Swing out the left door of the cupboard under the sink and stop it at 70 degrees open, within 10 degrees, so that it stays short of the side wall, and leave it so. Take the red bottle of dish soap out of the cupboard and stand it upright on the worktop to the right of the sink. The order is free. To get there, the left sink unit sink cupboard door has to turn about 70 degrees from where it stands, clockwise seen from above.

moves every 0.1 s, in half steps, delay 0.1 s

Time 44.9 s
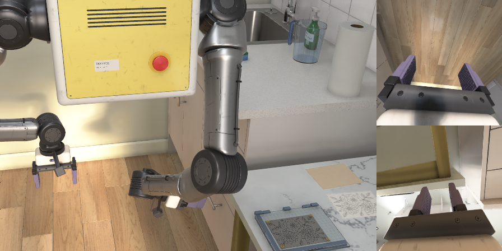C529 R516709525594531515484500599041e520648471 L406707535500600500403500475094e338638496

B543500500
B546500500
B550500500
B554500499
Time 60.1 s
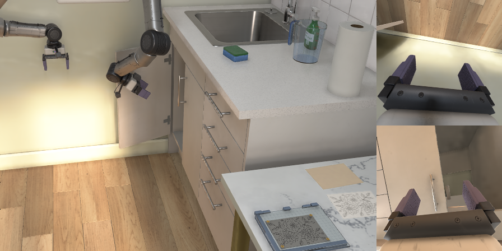C529 R456743770580558515482500598094e469664724 L343724789500600500403500477094e275654751

R500534500e500536500 L500534500e500536500
R500544500e497542501 L500544500e501542498
R500550500e497544503 L500550500e503544499
R500550500e496546505 L500552500e503544499
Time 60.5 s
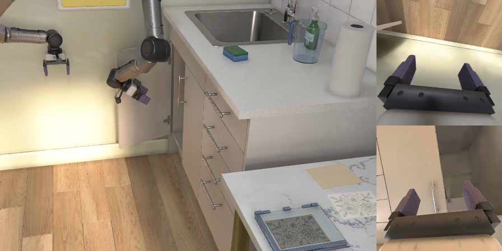C529 R457751770580558515482500598094e469671724 L343732789500600500403500477094e275661751

R500544500e499544502 L500546500e500542500
R500544500e500542500 L500542500e500542500
R500544500e498542499 L500542500e500542500
R500540500e501542498 L500540500e500542500
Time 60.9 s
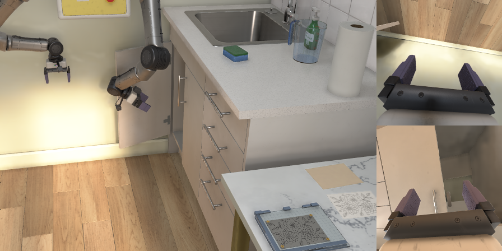C529 R457760770580558515482500598094e469680725 L343741789500600500403500477094e275670751

R500540500e501542498 L500540500e500542500
R501542498e500542500 L500542500e500542500
R500542500e500542500 L500542500e500542500
R500540500e500542500 L500540500e500542500
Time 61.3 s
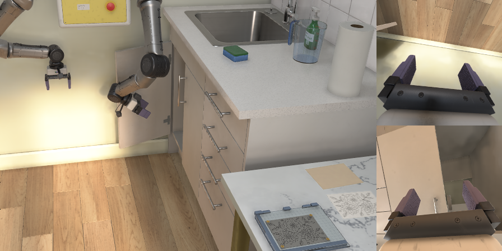C529 R457770770580558515482500598094e468689724 L343751789500600500403500477094e275679751

R500542500e500542500 L500542500e500542500
R500542500e500542500 L500542500e500542500
R500542500e500542500 L500542500e500542500
R500542500e500542500 L500544500e500542500
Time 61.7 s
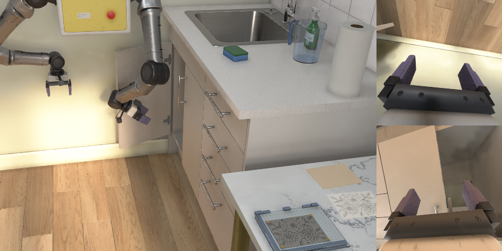C529 R457779770580558515482500598094e469698724 L343760789500600500403500477094e275688751

R500542500e500542500 L500542500e500542500
R500540500e500542500 L500540500e500542500
R500542500e500542500 L500542500e500542500
R500542500e500542500 L500542500e500542500
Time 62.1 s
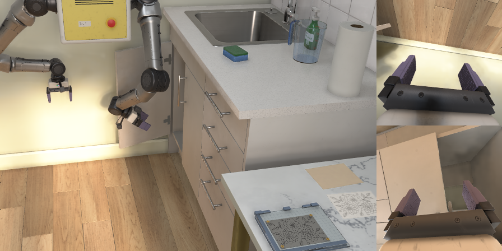C529 R457787770580558515482500598094e469707724 L343769789500600500403500477094e275697751

R500542500e500542500 L500542500e500542500
R500542500e500542500 L500542500e500542500
R500542500e500542500 L500542500e500542500
R500540500e500542500 L500540500e500542500
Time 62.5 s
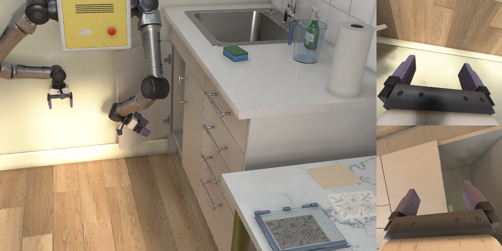C529 R457796770580558515482500598094e469716724 L343778789500600500403500477094e275706751

R500540500e501542498 L500538500e498542499
R500542500e500544500 L500542500e500544500
R500544500e500544500 L500544500e500544500
R500544500e499544502 L500546500e500544500
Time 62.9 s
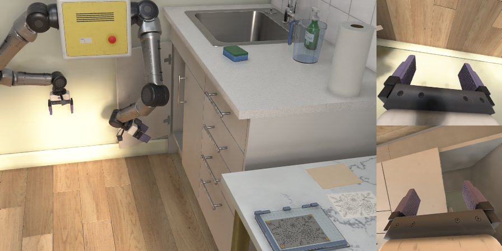C529 R457804770580558515482500598094e469725724 L343785789500600500403500477094e275715750

R500544500e500544500 L500544500e500542500
R500540500e501542498 L500540500e497542501
R500532500e504540495 L500532500e496540501
R500522500e504530495 L500522500e496532501
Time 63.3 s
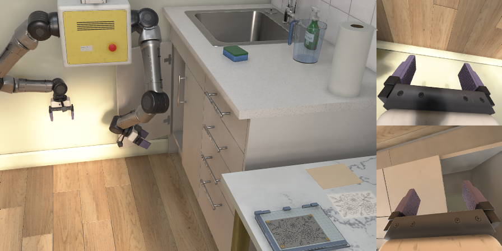C529 R457814770580558515482500598094e469734724 L343795789500600500403500477094e275724751

R500514500e503518499 L500514500e498518499
hold
hold
hold
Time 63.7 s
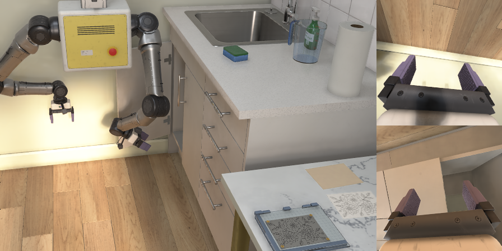C529 R457816770580558515482500598094e469738724 L343798789500600500403500477094e274729751

R500502500
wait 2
R502502505
R511504517501504498500
R526508535501508496500e491510512
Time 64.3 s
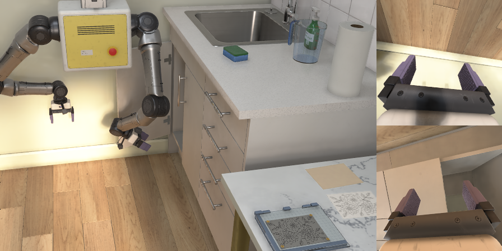C529 R457816770580558515482500598094e469738724 L343798789500600500403500477094e275728751

R539510552500510494500e486514516
R552512563500512494500e483518524
R563510572502516494500e483522530
R575508576502520494500e479522535
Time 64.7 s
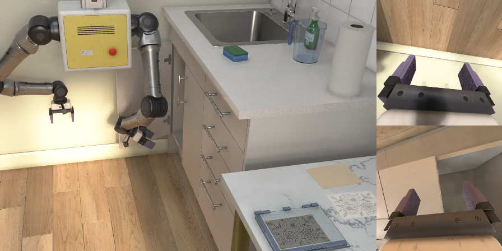C529 R464818780583554510489500599094e467741728 L343798789500600500403500477094e275729751

R584506575502524494500e478524539
R590502569501526496500e477524541
R592500559501526498500e475522540
R592498546501524498500e475520540
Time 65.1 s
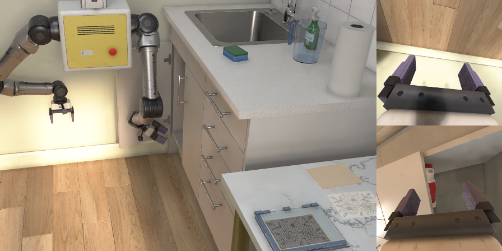C529 R481820795586551496505499600094e463746735 L343798789500600500403500477094e275729751

R586496533500524500500e478518539
R577496521499524502500e478516537
R566496511499522502500e480514533
R554498503499518502500e482510527
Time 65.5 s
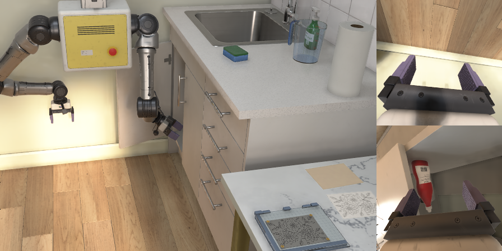C529 R500819803584551480523499597094e458750744 L343798789500600500403500477094e275729751

R543498499499514502500e486508522
R531500496499510502500e490504516
R518500498501506503500e494502511
R507500498
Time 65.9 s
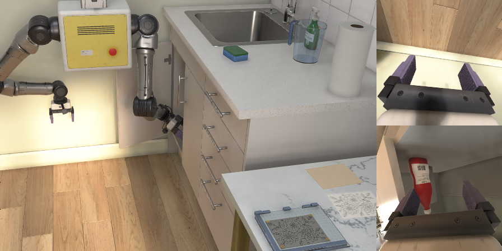C529 R509819803580552471534500594094e455752749 L343798789500600500403500477094e275729751

R503500499500502500500
hold
hold
hold
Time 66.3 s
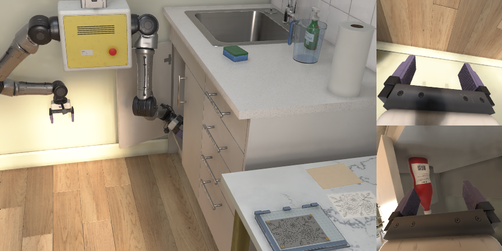C529 R511819803579553470536500593094e454752749 L343798789500600500403500477094e275728751

R504500501
R515498499499506496500
R535494498499516491500e504510529
R556490497497526486500e506514547
R568488495495534483500e511516564
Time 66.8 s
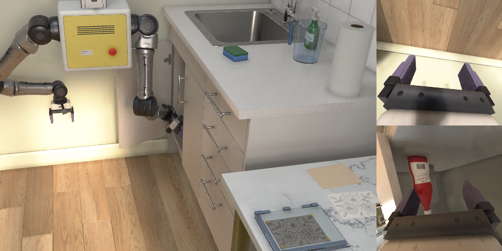C529 R514818802579550465541499591094e455753752 L343798788500600500403500477094e275729751

R572486490496542482500e515514578
R566486483496550482500e517512589
R551490478495556485500e518508598
R531496479493556489500e517502600
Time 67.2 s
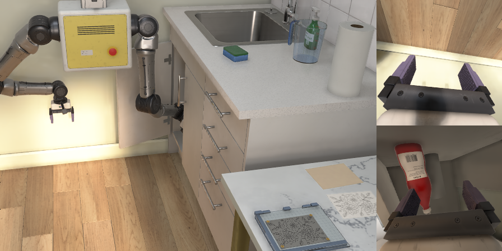C529 R528815800571539441565495576094e458755767 L343798789500600500403500477094e275729751

R508500484494556494500e515496599
R488504491494552500500e515492595
R475508499494546504500e514490584
R468510507495538507500e513488571
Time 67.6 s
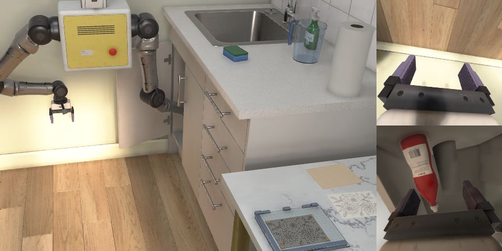C529 R532815796548533419587494548094e462755788 L343798789500600500403500477094e275728751

R467510509497530508500e509488557
R473506509498522506500e507490541
R483504505499512504500e503494522
R493502502
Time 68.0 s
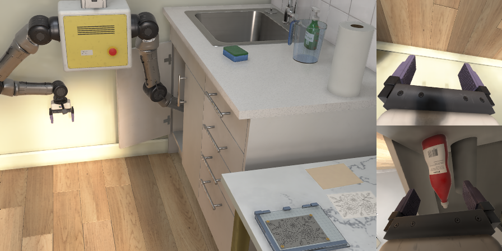C529 R525817798522532408597499523094e464753800 L343798789500600500403500477094e275729751

hold
hold
hold
R504500489
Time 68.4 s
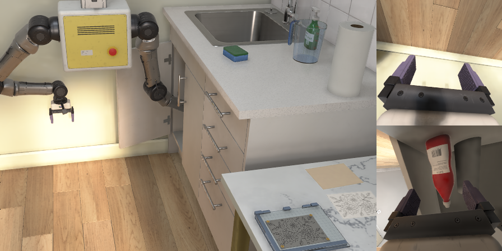C529 R524817798520532407598500521094e464753801 L343798789500600500403500477094e275729751

R509500474
R517504453
R521504437
R520506433
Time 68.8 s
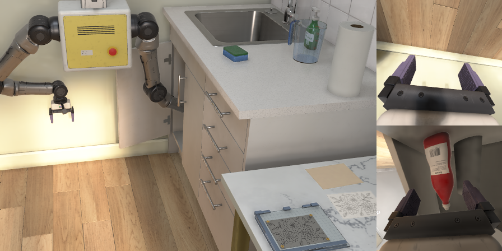C529 R526818793520532408598500521094e464753798 L343798789500600500403500477094e275729751

R519506437501500498500
R516506444
R513504452
R513504452
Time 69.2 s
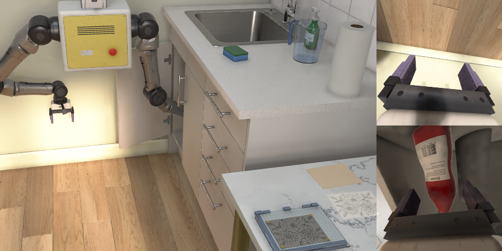C529 R530819780520533408598500521094e464755789 L343798789500600500403500477094e275729751

R513506452
R509504457
R507504469
R504502484
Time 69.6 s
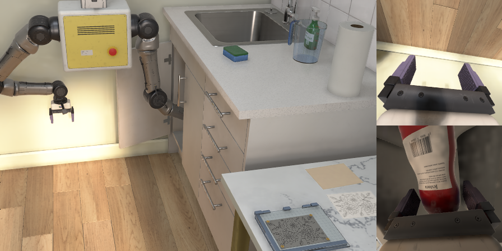C529 R533820770520532408598499521094e465755783 L343798789500600500403500477094e275729751

hold
R499500502
hold
R501500498500500500496
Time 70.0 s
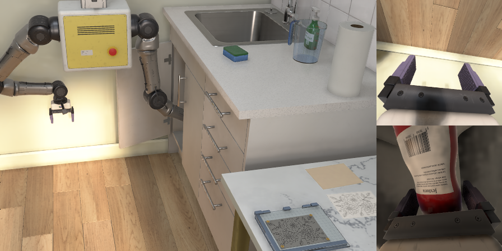C529 R533820768520533408598499521094e465755782 L343798789500600500403500477094e275729751

hold
hold
R499500502
hold
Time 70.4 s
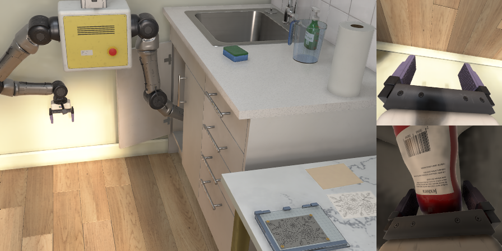C529 R533820768520533408598499521094e465755782 L343798789500600500403500477094e275729751

R499500502500500500496
hold
R501500498500500500496
hold
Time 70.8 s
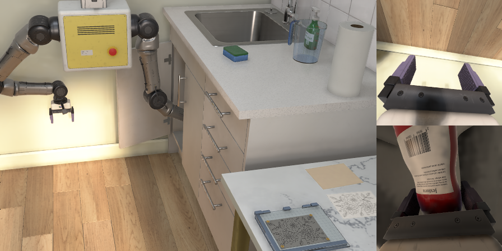C529 R533820768520533408598499521086e465755782 L343798789500600500403500477094e275729751

R500500500500500500496
hold
R500500500500500500496
hold
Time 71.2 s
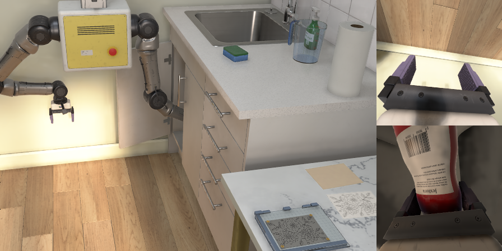C529 R533820768520533408598499521078e465755782 L343798789500600500403500477094e275729751

R500500500500500500496
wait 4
R499490504
R497478509
R496464522500496500500
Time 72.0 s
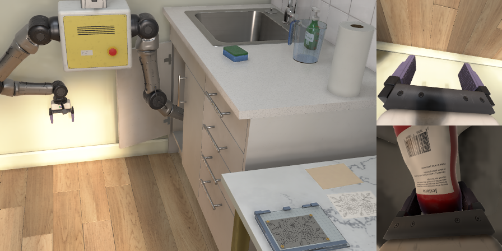C529 R533819768520533408598500521076e464756782 L343798789500600500403500477094e275729751

R497460539500490500500
R494468557500482500500
R490480569500476500500
R489488571500474500500
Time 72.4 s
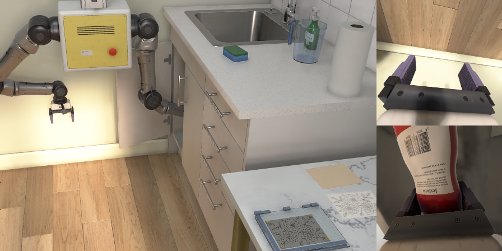C529 R531812777529533410595500530076e458756782 L343798789500600500403500477094e275729751

R492490563497476501500
R494494547497482501500
R497496531500488500500
R501496515
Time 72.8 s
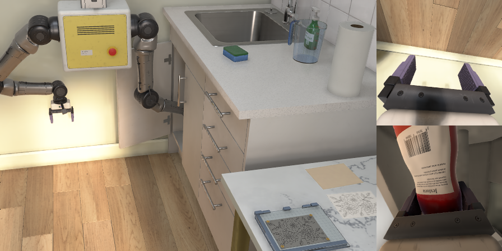C529 R529811789542532415590501544076e454756784 L343798789500600500403500477094e275729751

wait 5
R502498501
hold
R502498501
hold
R502498501
hold
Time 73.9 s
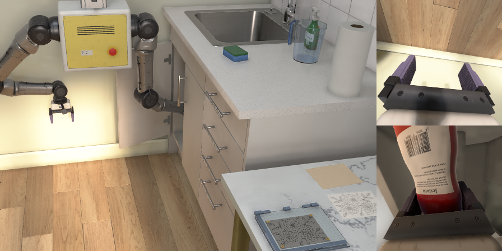C529 R529811790543533416589500546076e454756785 L343798789500600500403500477094e275729751

R504496501500498500500
R509492505500492500500
R516486510500484500500
R521478514500476500500
R525472520500466500500e496502452
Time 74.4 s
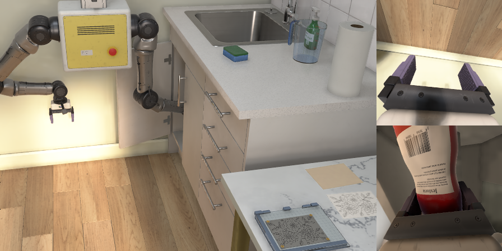C529 R532809792550533420585500553076e453756783 L343798789500600500403500477094e275729751

R520470528500458500500e499500438
R512470536498452499500e498498429
R500472542501446498500e496494424
R482476549501442498500e496490416
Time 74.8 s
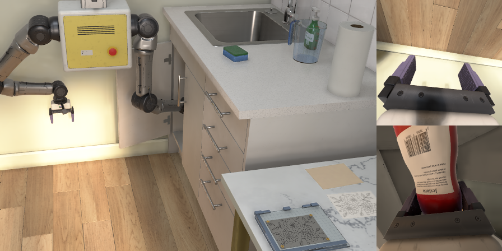C529 R535803798572533439565501576076e452756772 L343798789500600500403500477094e275729751

R461482550500438500500e498486410
R443490547500436500500e500482406
R426494539500438500500e504476408
R410498531500440500500e508472412
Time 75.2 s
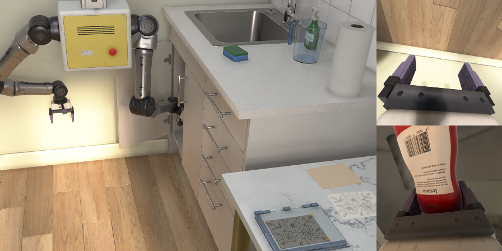C529 R526800808592533476525500597076e452753754 L343798789500600500403500477094e275729751

R398502523500442500500e511468417
R390506511500444500500e511466423
R383504500500448500500e512466430
R380502491500452500500e512468438
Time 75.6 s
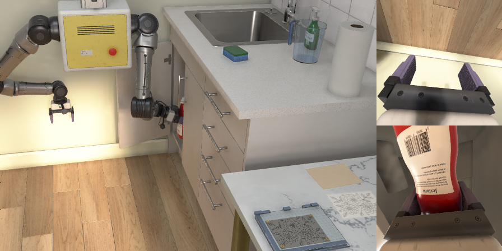C529 R504801812593533515484500599076e453747736 L343798789500600500403500477094e275729751

R383500483501456498500e509470446
R389496479501462498500e506470453
R398494476500466500500e505472462
R410492474500472500500e503476467
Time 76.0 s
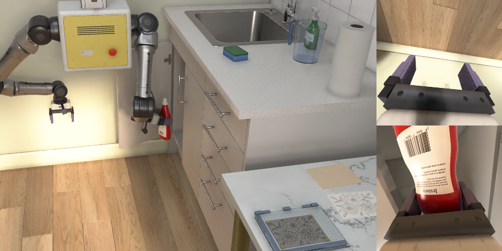C529 R479800809585532542456500590076e455740724 L343798789500600500403500477094e275729751

R424492475500478500500
R442490479500482500500
R459492485500488500500
R479496493
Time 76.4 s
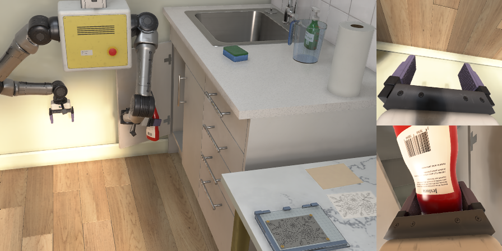C529 R464799804577533555442500582076e455736718 L343798789500600500403500477094e275729751

R494498498
hold
hold
R500498500
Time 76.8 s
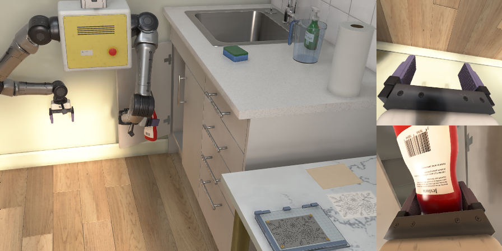C529 R463799803577533555441500581076e454735718 L343798789500600500403500477094e275729751

Re509502503
Re523504506
hold
Re518504504
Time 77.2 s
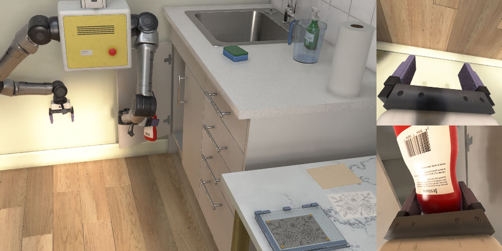C529 R462799803576533555441500581076e456735718 L343798789500600500403500477094e275729751

hold
hold
hold
hold
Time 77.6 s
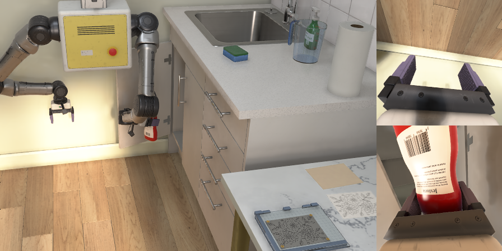C529 R463799803577533555441500581076e459736719 L343798789500600500403500477094e275729751

B497500500
B492500500
B485500500
R501498492500498500500 B479500500
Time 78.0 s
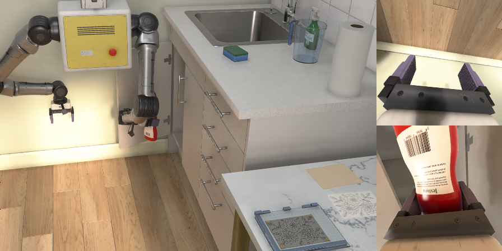C529 R463799802577533555441500581076e459736718 L343798788500600500403500477094e275729749

B473500500
B468499500
B463499500
B458500500
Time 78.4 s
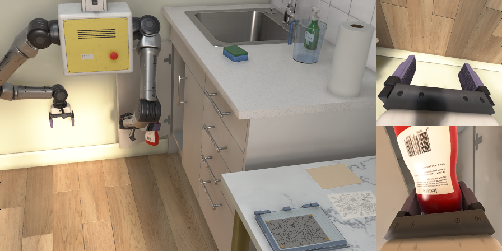C529 R466799790576533556441500581076e462736707 L346798775500600500403500477094e277729739

B452500501
B447499501
B443499500
B440499500
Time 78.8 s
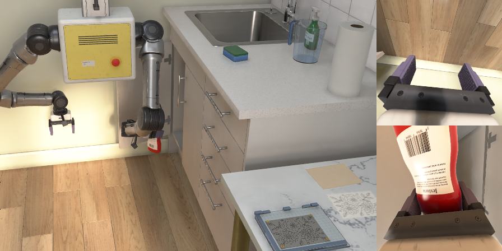C529 R470799770576533556441500580076e467736688 L351798756500600500403500477094e282729720

B436499500
B433499501
B430499500
B428500500
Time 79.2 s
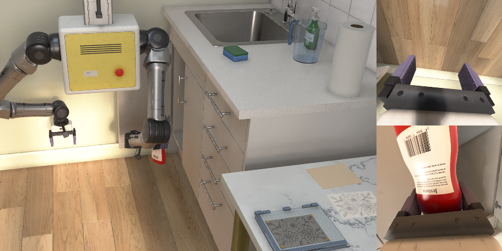C529 R477799744576533556440500580076e473736663 L358798729500600500403500477094e289729694

B426500500
B425499501
R502498501 B424499501
B424499501
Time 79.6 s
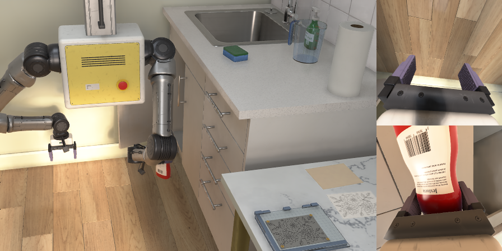C529 R484799717576533556440500580076e481736633 L364798702500600500403500477094e296729664

B424499500
B424499500
B425499500
B426500501
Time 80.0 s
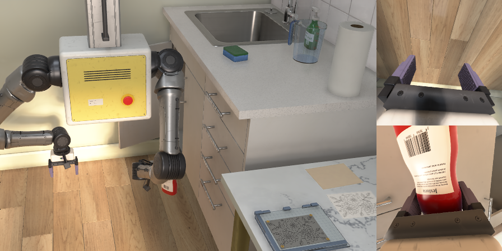C529 R493799682576533556440500580076e489736602 L373798667500600500403500476094e304729633

B429500501
B431499500
B435499500
B438500500
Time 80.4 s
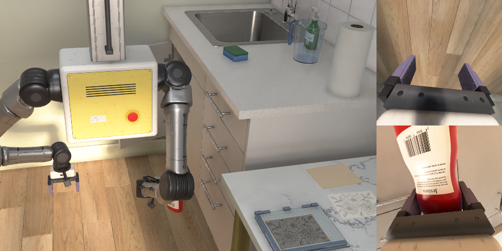C529 R500799653576533556440500580076e496736572 L381798638500600500403500476094e312729603

B441500500
B445499500
B450499501
B455500501
